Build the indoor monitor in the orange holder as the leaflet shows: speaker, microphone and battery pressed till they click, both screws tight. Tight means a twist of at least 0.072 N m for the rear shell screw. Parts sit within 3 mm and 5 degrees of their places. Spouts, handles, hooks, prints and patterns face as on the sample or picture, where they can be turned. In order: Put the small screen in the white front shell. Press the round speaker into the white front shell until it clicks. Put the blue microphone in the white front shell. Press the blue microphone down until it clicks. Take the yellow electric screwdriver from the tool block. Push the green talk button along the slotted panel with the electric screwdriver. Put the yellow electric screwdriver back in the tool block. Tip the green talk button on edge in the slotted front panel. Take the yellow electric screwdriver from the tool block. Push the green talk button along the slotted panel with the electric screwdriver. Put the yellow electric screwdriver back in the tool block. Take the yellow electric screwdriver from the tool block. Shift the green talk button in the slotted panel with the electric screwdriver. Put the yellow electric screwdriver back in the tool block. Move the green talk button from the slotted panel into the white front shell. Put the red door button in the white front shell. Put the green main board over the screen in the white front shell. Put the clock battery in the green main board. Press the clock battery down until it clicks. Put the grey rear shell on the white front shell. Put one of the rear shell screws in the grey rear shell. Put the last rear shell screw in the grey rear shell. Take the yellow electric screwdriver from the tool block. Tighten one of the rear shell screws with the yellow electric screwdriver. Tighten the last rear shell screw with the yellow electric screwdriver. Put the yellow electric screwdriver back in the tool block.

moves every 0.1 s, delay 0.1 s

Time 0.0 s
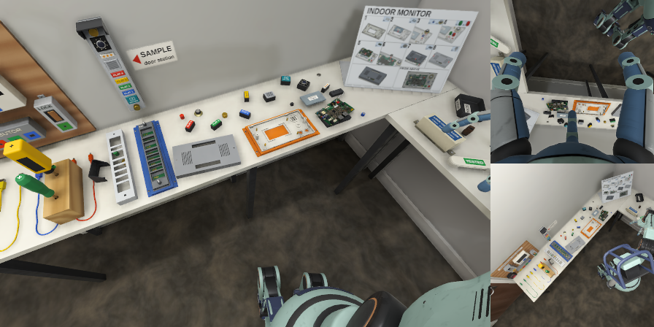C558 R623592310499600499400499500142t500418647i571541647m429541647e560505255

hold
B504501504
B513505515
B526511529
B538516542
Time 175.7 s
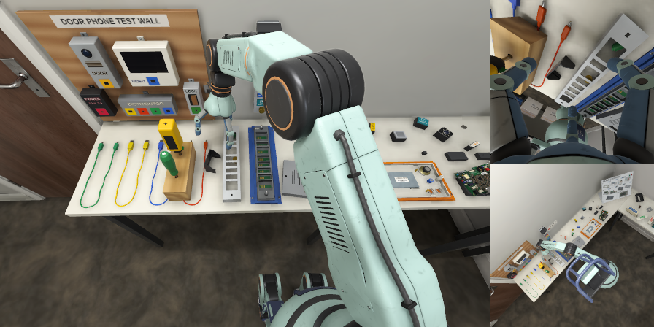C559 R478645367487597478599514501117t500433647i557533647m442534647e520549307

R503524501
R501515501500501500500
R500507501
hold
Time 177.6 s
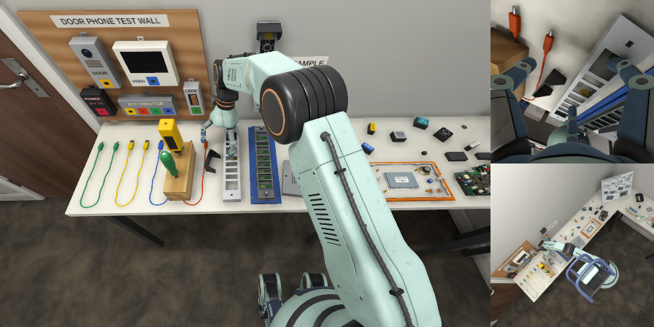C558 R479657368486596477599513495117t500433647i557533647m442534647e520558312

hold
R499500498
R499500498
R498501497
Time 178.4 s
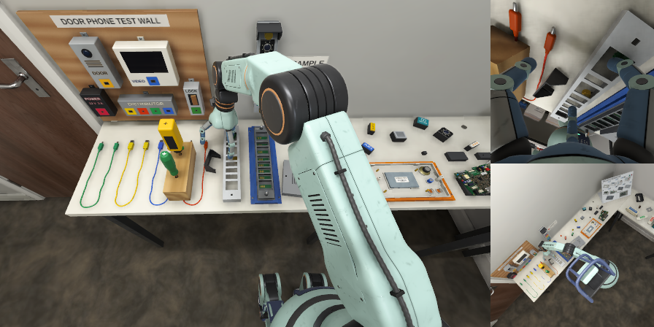C558 R478658367486596478599513495117t500433647i557533647m442534647e519557311

R500500500
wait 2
R501499501
R501499502
R501499503
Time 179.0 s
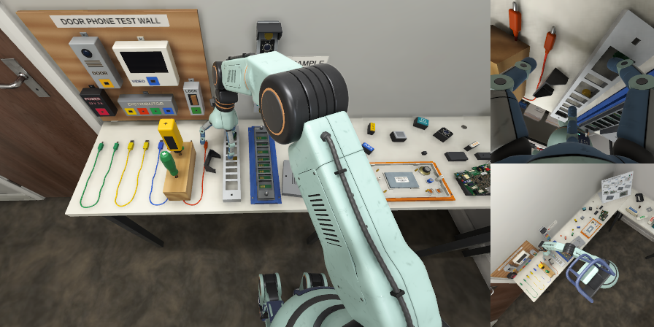C558 R479658367486596478599513495117t500433647i557533647m442534647e520557311

R501500503
R501501501
R501502500
R500501500
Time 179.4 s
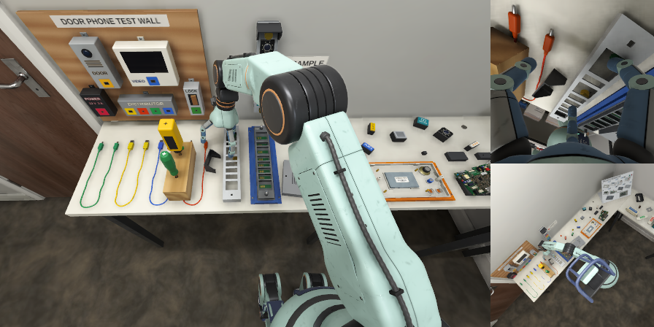C558 R479658368486596477599513495117t500433647i557533647m442534647e520558311

hold
R499500499
R499500498
R499500498
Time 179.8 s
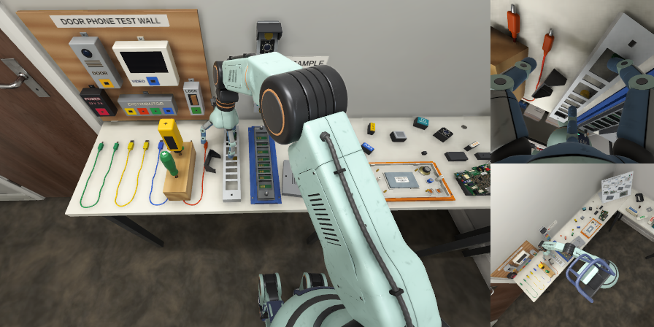C558 R479658368486596477599513495117t500433647i557533647m442534647e520558311

R499500498
R499501498
R499501498
hold
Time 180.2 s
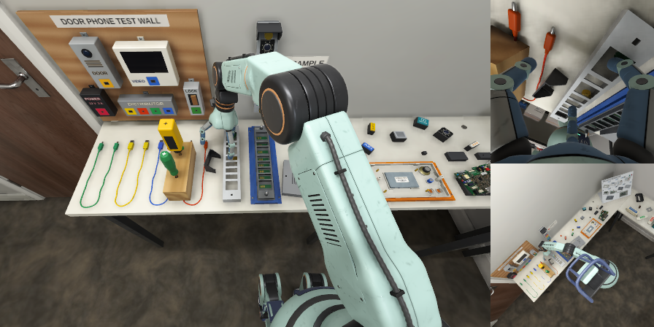C558 R478658367486596478599513495117t500433647i557533647m442534647e519557311

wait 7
R500499501
R501498502
R502498503
R502498504
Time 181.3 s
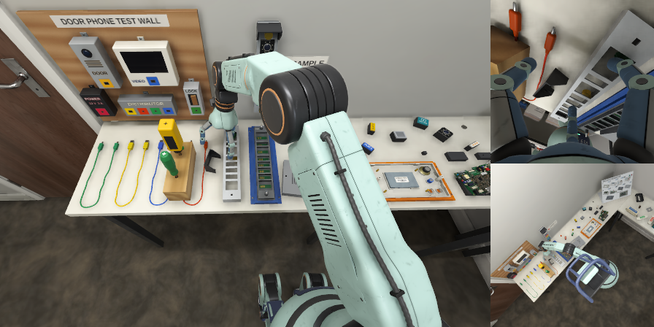C558 R479658367486596478599513495117t500433647i557533647m442534647e520557311

R502498504
R502499503
R501501502
R501502501
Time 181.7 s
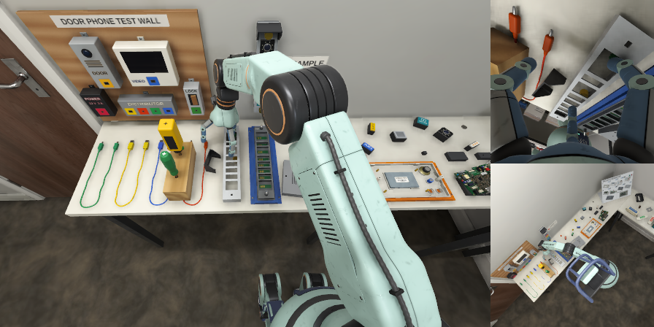C558 R479657369486596477599513495117t500433647i557533647m442534647e520558312

R500502500
R500502500
hold
Ri501501500
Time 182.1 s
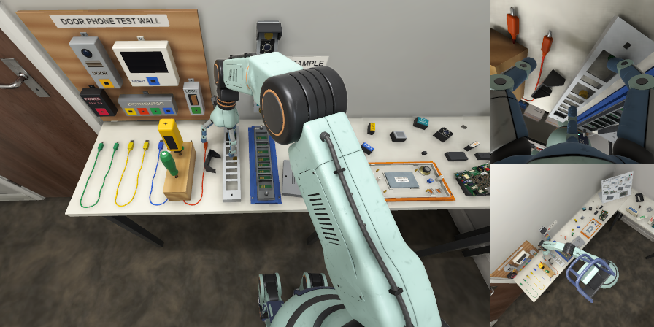C558 R479658369486597478599513495117t500433647i557533647m442534647e520558312

R500501500499501500500
hold
hold
hold
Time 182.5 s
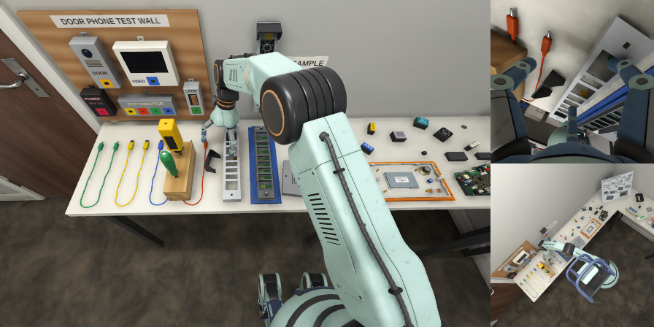C558 R479658369486596478599513495117t500433647i557533647m442534647e520559312

Ri502501500
hold
hold
R500501499
R499501498i501501500
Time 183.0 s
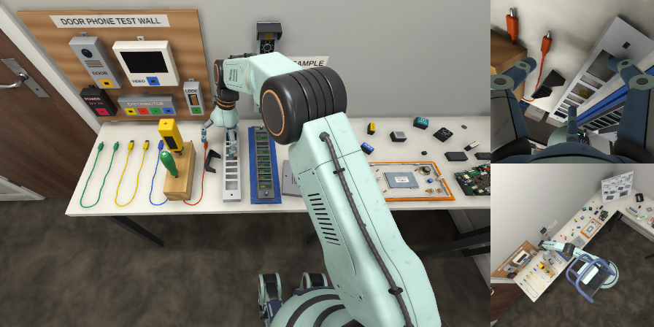C558 R479658369486596478599513495118t500433647i558534647m442534647e520558312

R499501497
R499502497
R498502497
R498502497i499500500
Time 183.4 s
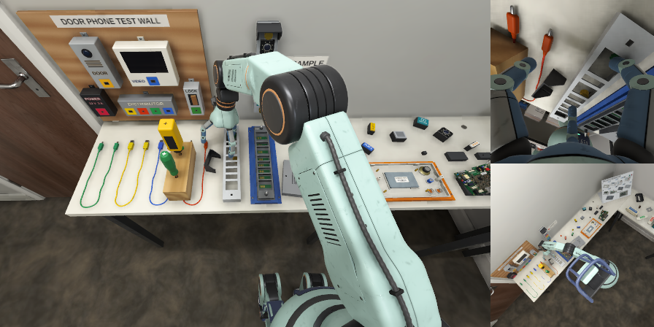C558 R479658368486597478599513495119t500433647i559534646m442534647e520557311

hold
Ri499499500
hold
hold
hold
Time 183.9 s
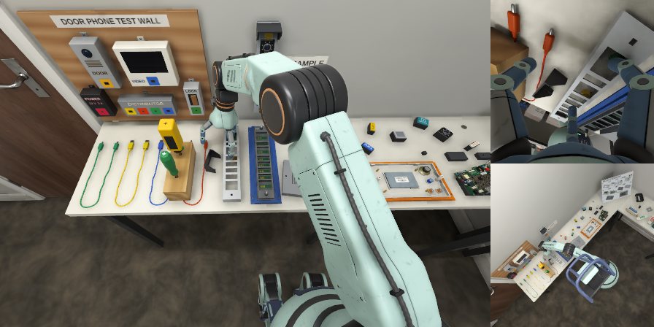C558 R479658368486597478599513495117t500433647i558534646m442534647e519557311

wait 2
R500502500i500500501
R501501501
R501501502
R501502503i501500500
R501502503
hold
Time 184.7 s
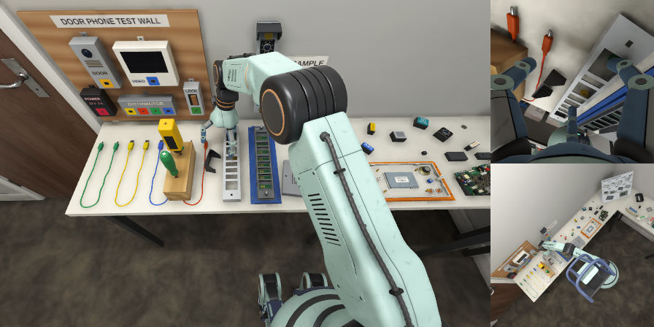C558 R479658369486597478599513495117t500433647i557533647m442534647e520558312

R501501500
R501501500i502500500
R500500500i502501500
R500499499
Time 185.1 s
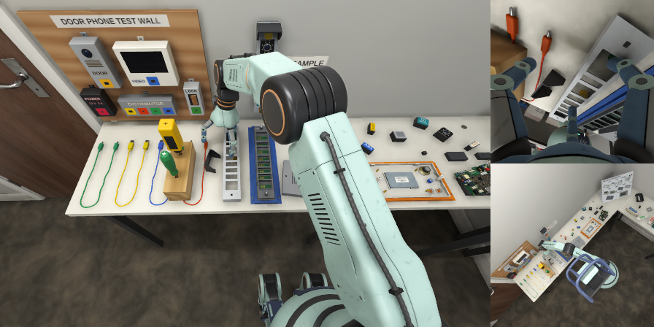C558 R480658369486596478599513495118t500433647i558533647m442534647e520558312

R499499498
R499499498
R499500498i499500500
hold
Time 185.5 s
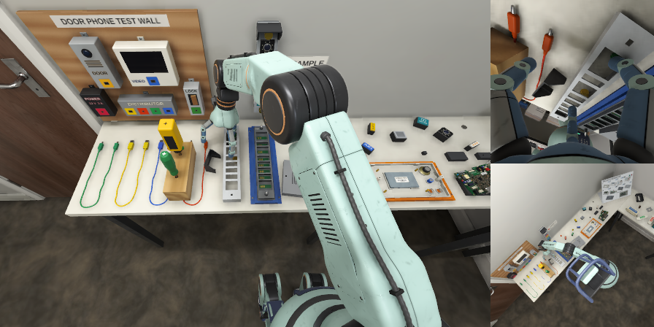C558 R479657368486596477599513494118t500433647i559534647m442534647e520558312

R500501500
R500502500
hold
R500501500
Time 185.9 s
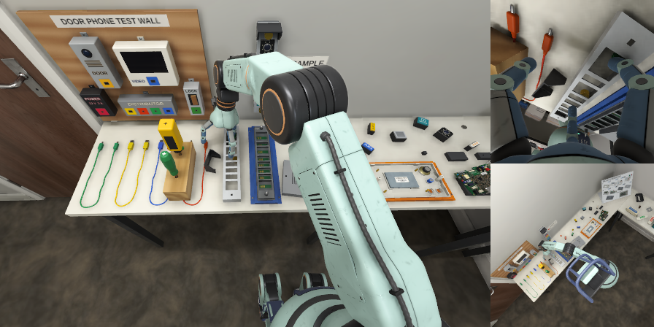C558 R479658368486596477599513494118t500433647i558534647m442534647e520558312

hold
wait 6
R500499500
R500498500
R500498501
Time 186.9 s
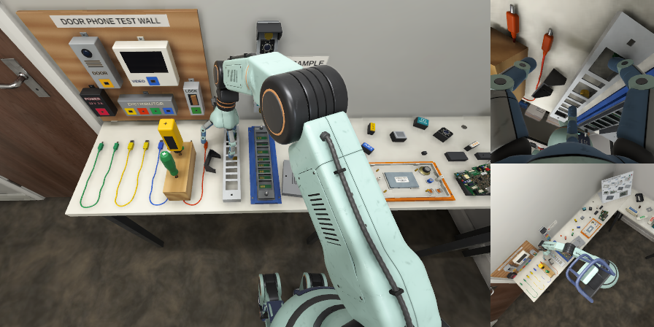C558 R479658368486596477599513494118t500433647i558534647m442534647e520558312

R501498502
R501499502
R501500502
hold
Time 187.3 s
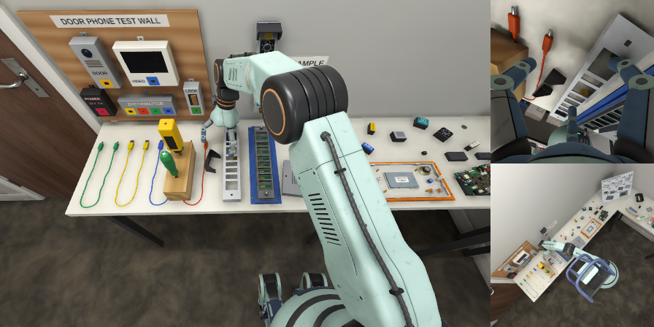C558 R479657369486596477599513494118t500433647i558534647m442534647e520558312

hold
R500501500
hold
R500502500
hold
